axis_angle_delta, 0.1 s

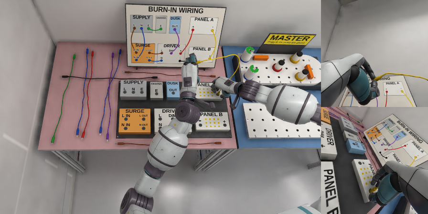R 698 -360 59, 10 -14 -99, 91 41 4, 25, tips 22 36 154, 34 80 155, 9 81 155. L 768 -189 303, 76 -50 -41, -55 -18 -81, 0, tips 26 -44 133, 27 -69 135, 9 -56 79. Base. Camera 216 198 1201, 38 -18 -91, -28 -96 7

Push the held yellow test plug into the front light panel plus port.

right position: -1.3 1.2 3.0; rotation: 0.48 0.42 -0.77 3.9; gripper: 2.5; thumb: 0.0 0.0 0.0; index: 0.0 0.0 0.0; middle: 0.0 0.0 0.0
left position: 0.0 0.0 0.0; gripper: 0.0; thumb: 0.2 -1.1 -0.4; index: 0.2 1.1 -0.7; middle: 0.0 0.0 0.0
base: 0.0 0.0 0.0
